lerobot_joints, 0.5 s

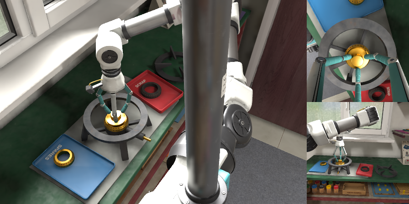R joints -41 120 38 113 -77 70 -88, 467 -281 107, 0 0 -100, 63 -77 0, 43, tips 0 -28 200, 24 14 199, -24 14 199. Torso joints 245. Base. Camera -47 271 966, 37 -58 -73, -83 -56 2
{"j1.pos": -40.7, "j2.pos": 120.3, "j3.pos": 38.3, "j4.pos": 112.7, "j5.pos": -77.0, "j6.pos": 70.0, "j7.pos": -87.7, "grip.pos": 25, "thumb_x.pos": 0.0, "thumb_y.pos": -28.2, "thumb_z.pos": 199.8, "index_x.pos": 23.9, "index_y.pos": 14.0, "index_z.pos": 199.5, "middle_x.pos": -24.1, "middle_y.pos": 14.3, "middle_z.pos": 199.5, "t1.pos": 244.9, "forward.pos": 0.0, "left.pos": 0.0, "turn_left.pos": 0.0}

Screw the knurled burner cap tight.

{"j1.pos": -44.0, "j2.pos": 118.9, "j3.pos": 42.4, "j4.pos": 112.5, "j5.pos": -78.6, "j6.pos": 72.1, "j7.pos": -156.2, "grip.pos": 25, "thumb_x.pos": 0.0, "thumb_y.pos": -27.8, "thumb_z.pos": 199.3, "index_x.pos": 23.7, "index_y.pos": 14.1, "index_z.pos": 199.5, "middle_x.pos": -23.5, "middle_y.pos": 13.9, "middle_z.pos": 199.4, "t1.pos": 245.5, "forward.pos": 0.0, "left.pos": 0.0, "turn_left.pos": 0.0}
